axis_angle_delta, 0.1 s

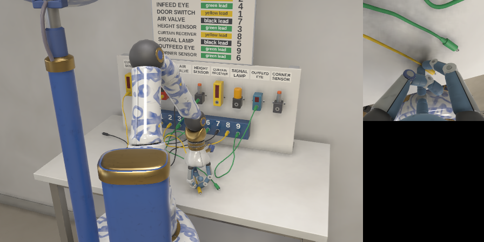R 330 -141 14, -10 -3 -99, -92 -37 11, 12, tips 0 27 100, 8 2 142, -7 -2 141. Base. Camera -794 -107 781, 91 2 -41, 1 -100 -2

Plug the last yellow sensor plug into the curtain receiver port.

position: 0.0 0.0 0.7; rotation: -0.01 0.02 1.00 0.2; gripper: 1.2; thumb: 0.0 0.0 0.1; index: -1.5 -0.2 -0.8; middle: 1.5 -0.2 -0.9
base: 0.0 0.0 0.0
